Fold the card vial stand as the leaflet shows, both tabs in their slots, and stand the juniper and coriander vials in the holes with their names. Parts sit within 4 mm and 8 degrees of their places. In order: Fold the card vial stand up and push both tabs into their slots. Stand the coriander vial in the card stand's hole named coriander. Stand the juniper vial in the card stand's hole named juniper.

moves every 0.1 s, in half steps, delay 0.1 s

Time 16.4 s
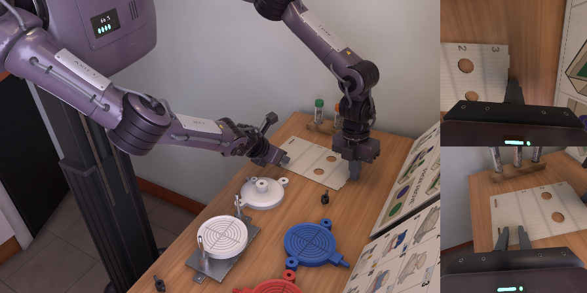C536 R528682481555569547565500424020e453590398 L572684455506600494571492430000e526571503

L489496509497502507500
L491490508492502510500
L493482507486502516500
L491476508482502521500
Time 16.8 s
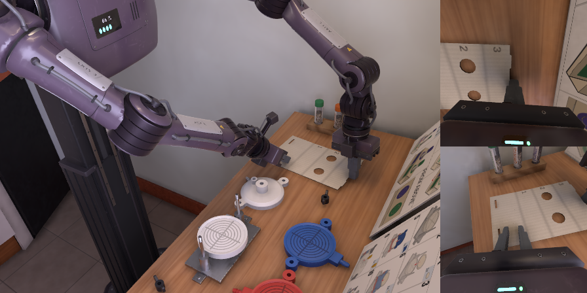C536 R528682481555569547565500424020e453590398 L571682455499599487570492429000e526571506

L489466509484498520500
L488460510488494515500
L484452515495490510500
L480448517501490509500
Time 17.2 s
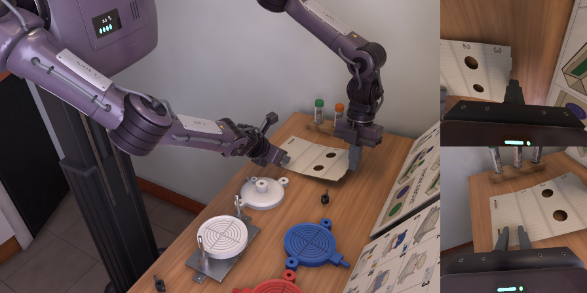C536 R528682481555569547565500424020e452590398 L570674457490597478574492433000e527567513

L475444523508494512500
L468442528511498514500
L459448536516500518500
L449460542518500521500
